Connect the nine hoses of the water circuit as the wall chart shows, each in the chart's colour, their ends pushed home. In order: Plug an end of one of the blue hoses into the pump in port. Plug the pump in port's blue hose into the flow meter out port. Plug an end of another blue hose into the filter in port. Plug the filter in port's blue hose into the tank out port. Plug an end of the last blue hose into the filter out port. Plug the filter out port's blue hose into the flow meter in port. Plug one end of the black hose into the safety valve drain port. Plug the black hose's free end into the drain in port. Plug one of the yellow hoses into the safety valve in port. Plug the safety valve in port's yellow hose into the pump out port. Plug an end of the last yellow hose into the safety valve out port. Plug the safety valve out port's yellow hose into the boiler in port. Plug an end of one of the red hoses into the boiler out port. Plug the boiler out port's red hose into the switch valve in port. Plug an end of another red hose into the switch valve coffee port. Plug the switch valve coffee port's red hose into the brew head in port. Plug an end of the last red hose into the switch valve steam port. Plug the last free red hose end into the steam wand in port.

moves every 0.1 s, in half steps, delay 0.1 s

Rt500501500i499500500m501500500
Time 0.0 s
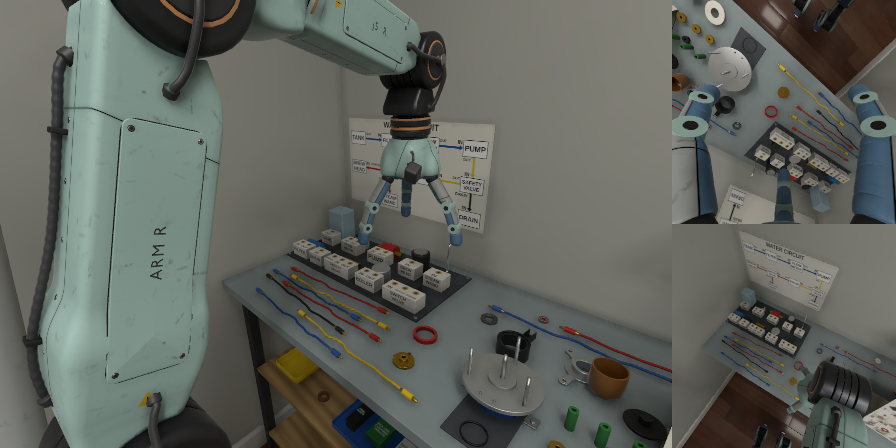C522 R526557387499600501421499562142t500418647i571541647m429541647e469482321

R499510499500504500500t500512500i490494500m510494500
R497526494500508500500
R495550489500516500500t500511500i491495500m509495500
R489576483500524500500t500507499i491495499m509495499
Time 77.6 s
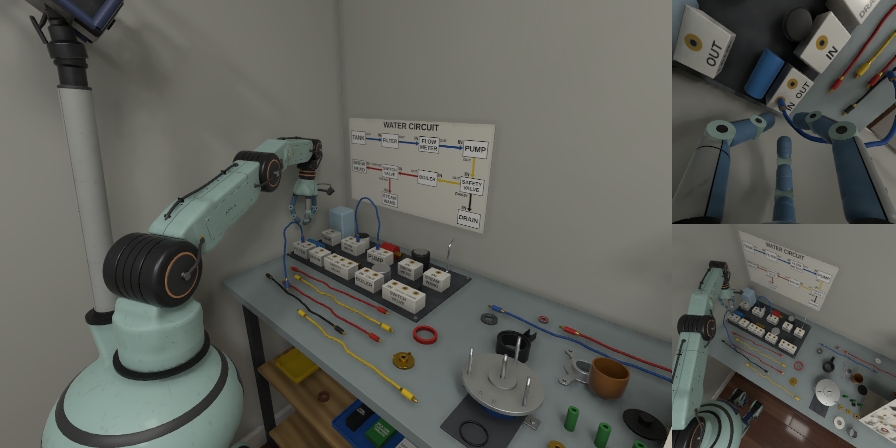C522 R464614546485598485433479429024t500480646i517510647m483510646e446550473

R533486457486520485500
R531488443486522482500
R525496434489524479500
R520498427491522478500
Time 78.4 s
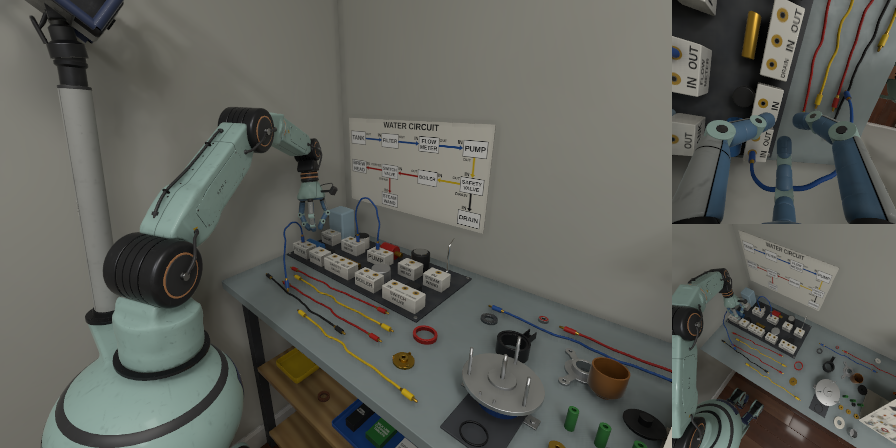C522 R475612521504596474411492455024t500480646i517510647m483510646e445521460

R488514416499514479500
R475518413499512482500
R469524411499510482500
R466526412502508484500
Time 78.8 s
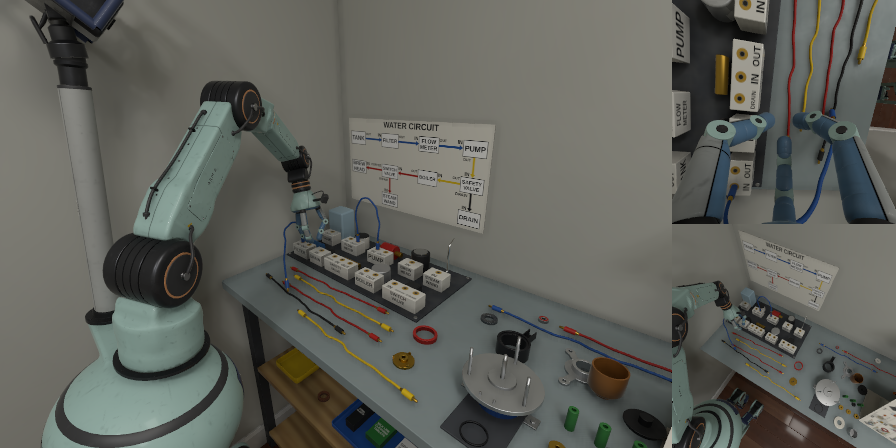C522 R473614503516595473406506465024t500480646i517510647m483510646e441507450

R467524415504508485500
R466524416507506488500
R462526424509504492500
R449530441512500494500
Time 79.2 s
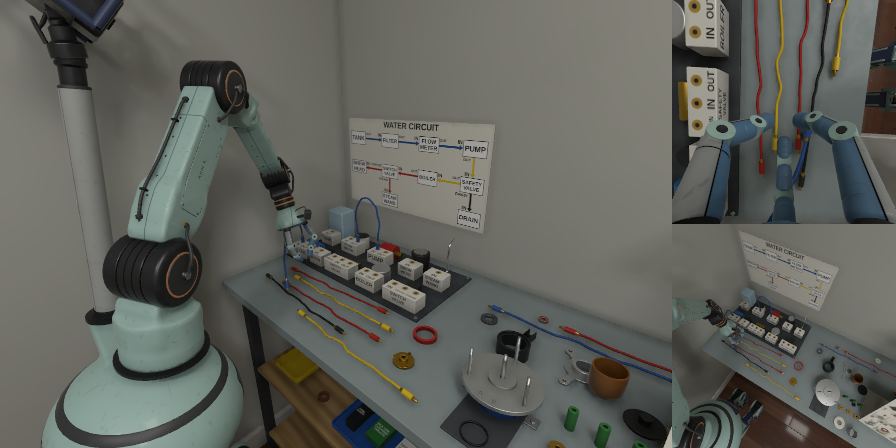C522 R466620484526593475406518471024t500480646i517510647m483510646e437498440

R437536464515496496500
R437548490516492499500
R450556510513492502500
R476554525508496503500
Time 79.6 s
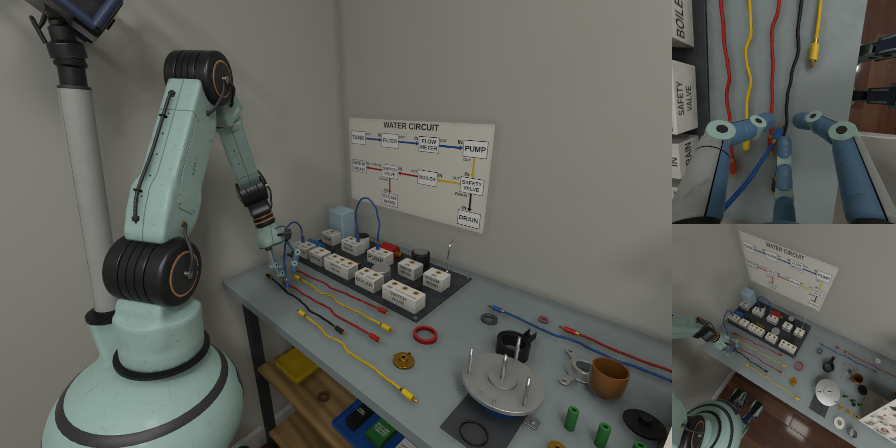C522 R454628476530594486408525471024t500480646i517510647m483510646e432495438

R500546533503498502500
R508530529
R508514519502500501500
R504504508
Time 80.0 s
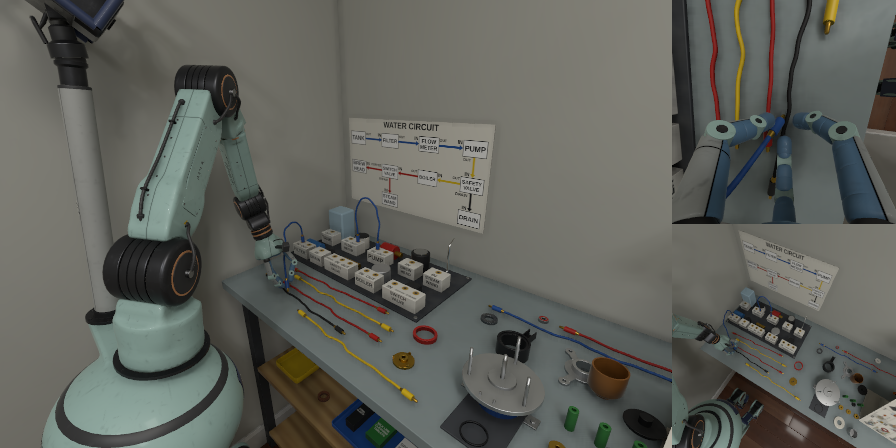C522 R452638482529595490408524470024t500480646i517510647m483510646e432501446

hold
hold
R503502502506500499500
R504506505510498500500
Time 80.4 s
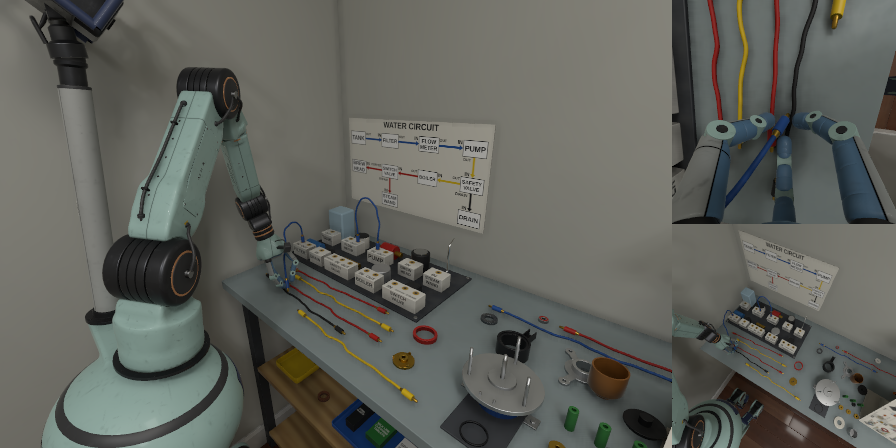C522 R452638483528595490408524470024t500480646i517510647m483510646e433502447

R505508504512498501500
R503506502510500503500
R502504501506500502500
hold
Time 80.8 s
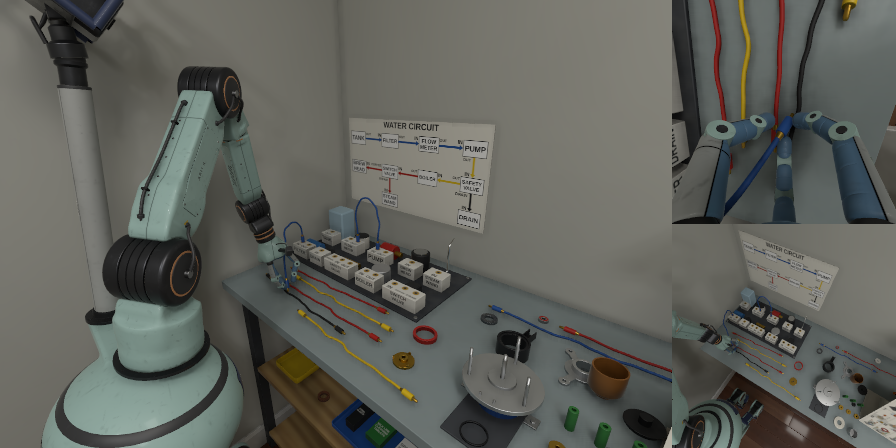C522 R453640484528596498408526472024t500480646i517510647m483510646e434501446

hold
Rt500505500i495497499m504497500
hold
Rt500505500i495497500m504497500
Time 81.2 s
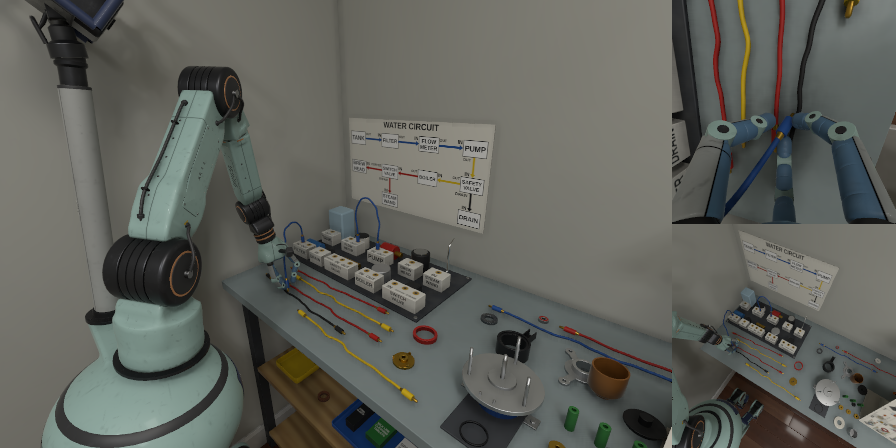C522 R453640484527596499408526472020t500482647i515509647m484509647e434501446

Rt500505500i496497500m504497500
Rt500505500i496498500m504498500
Rt500501500i499499500m501500500
Rt500507496i489494494m511494494
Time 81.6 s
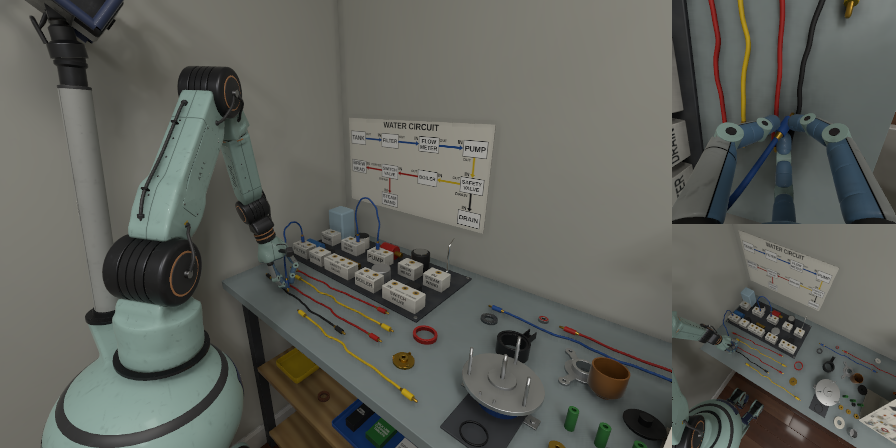C522 R453640484527596499408526472012t500486647i512507647m487508648e434501446

Rt500515491i480488486m520488486
Rt500520487i474485480m526485480
hold
Rt500515491i480489486m521487485
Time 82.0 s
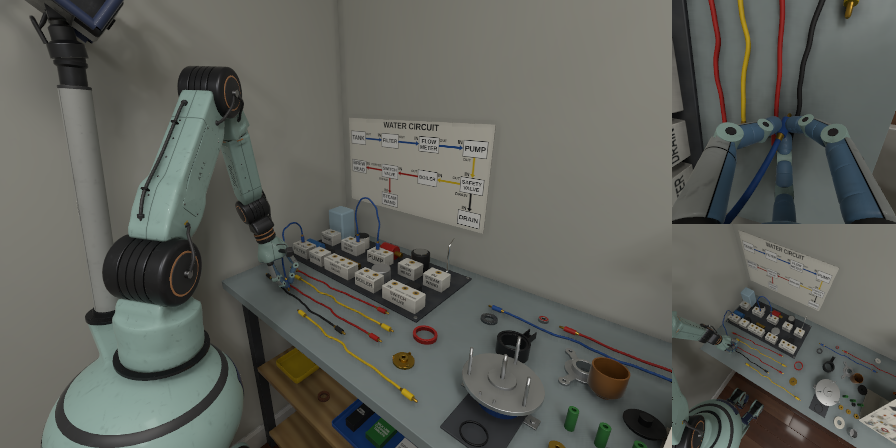C522 R453640484527596498408526472008t500489645i509505646m489507646e434501446

Rt500512494i484491489m517488489
hold
R500498503
R501488506
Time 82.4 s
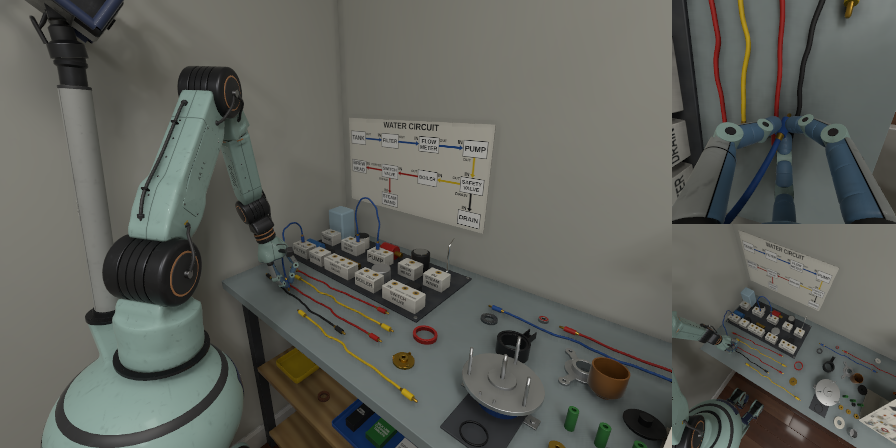C522 R453640484527596498408526472008t500488646i509505646m489507646e434501446

R503472512
R516454522503504502500
R532440534510512507500
R558436546519520515500
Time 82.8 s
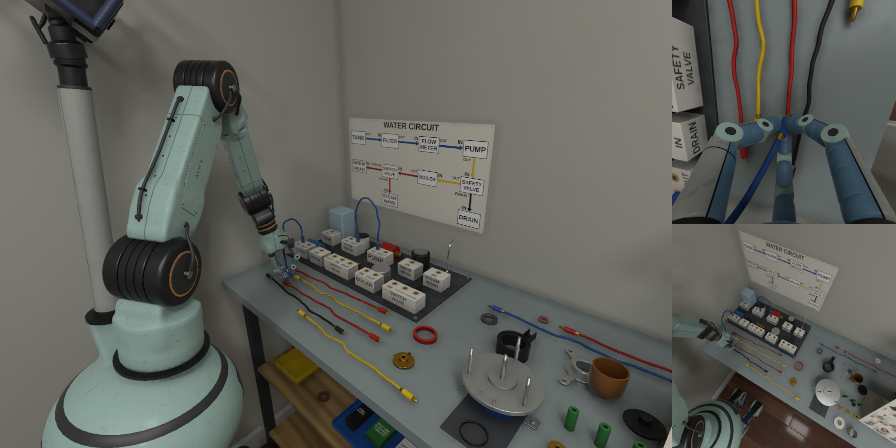C522 R455632488526597500407525474008t500488646i509505645m489507646e434498443

R582442554528524519500
R596446558535524517500
R600448561539522512500
R594452564537520508500
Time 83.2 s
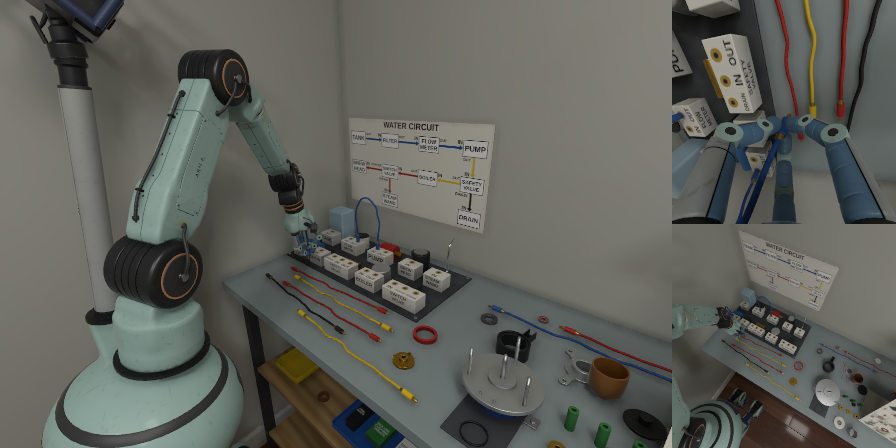C522 R473620500515597518401516496008t500488646i509505645m489507646e440495434

R587458571535518504500t500513493i484492490m516488489
R568474586524518501500
R545492599512520501500t500515492i482491488m519486487
R527506611504522501500t500517490i479489485m521485484
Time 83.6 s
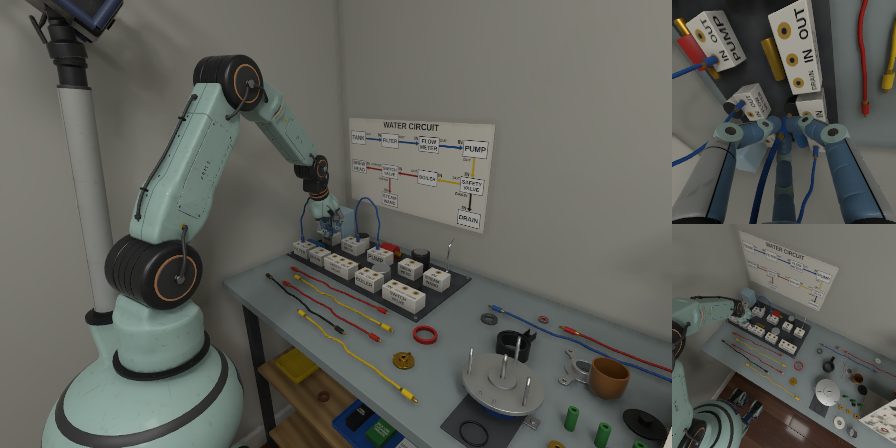C522 R490612518516592535402513513008t500488646i509505645m489507646e447498435

R516510615503522500500t500519489i477488484m523484482
R509512607502520497500
R504514601502518494500
R494518584502512491500m523484482
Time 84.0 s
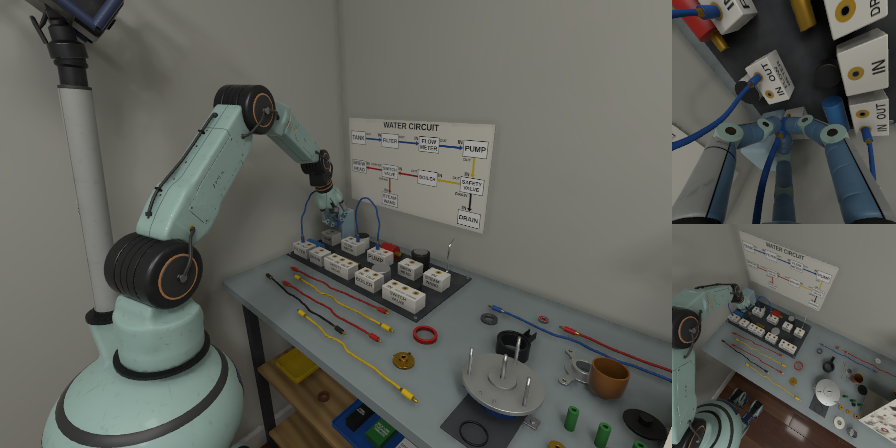C522 R494614541522592533405513528007t500488645i508505645m489506646e449511449

R486518565502502491500
R482518554502496491500t500516491i481490487m521485485
R480520550502494491500t500513493i485492491m516487489
R479520547502494491500
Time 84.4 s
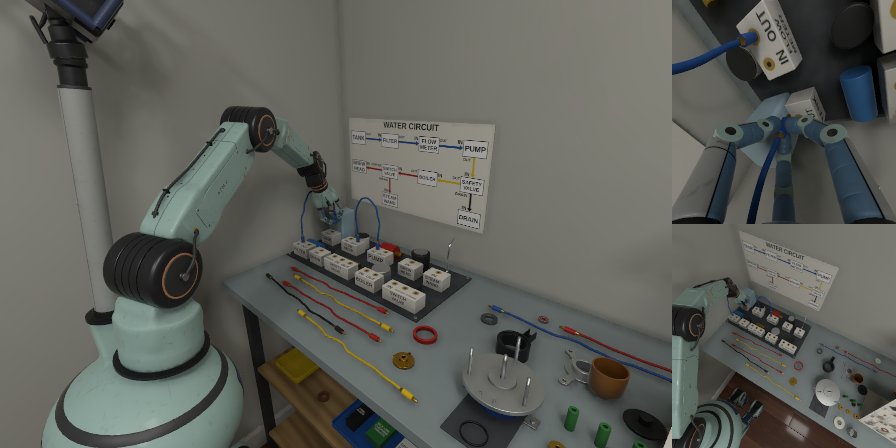C522 R491618555528590533406518529008t500488646i508505645m489506646e447522460

R480516543500494493500
R486512532500496493500i485492490
R491508521
R494504511
